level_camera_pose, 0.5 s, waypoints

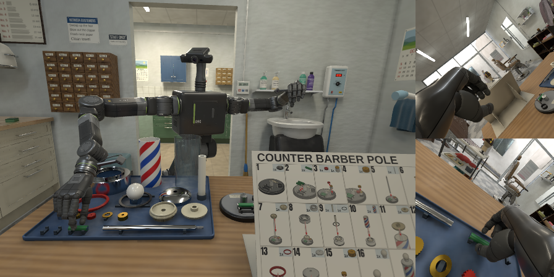R -358 362 505, 5 96 -27, 3 -28 -96, 13, tips 15 27 125, 15 66 125, 7 43 75, -10 40 66, -22 40 60. L 387 31 941, -23 71 -66, 36 69 63, 16, tips 15 -31 124, 21 -62 125, 4 -62 126, -12 -62 122, -28 -65 109. Base. Camera 397, 0 22 98, 100 -2 0
R411591376505596473503472404013t500500500i500500500m500500500r500500500l500500500 L597508485477571434536569563016t500500500i500500500m500500500r500500500l500500500 B500500500

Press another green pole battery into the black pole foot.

R411593376504596473503472404007t500508499i500496500r500500499l500500499 L597508485477571434536570562016i500499500
